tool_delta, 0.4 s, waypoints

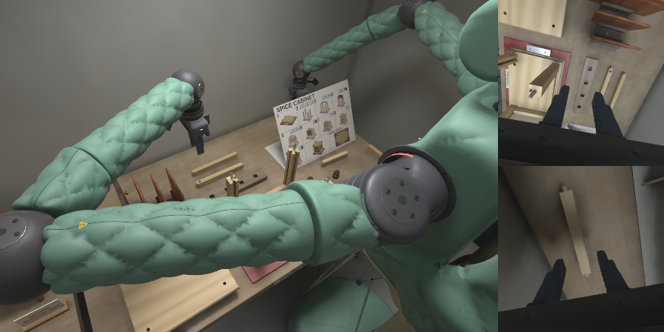R 255 924 1263, 0 100 0, 46 0 -89, 46. L -151 624 650, 0 100 0, -53 0 85, 34. Base. Camera 998, 1 74 67, 100 -1 0

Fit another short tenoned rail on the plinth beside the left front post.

R501500550500500500500 L499500500500500500500 B500500500
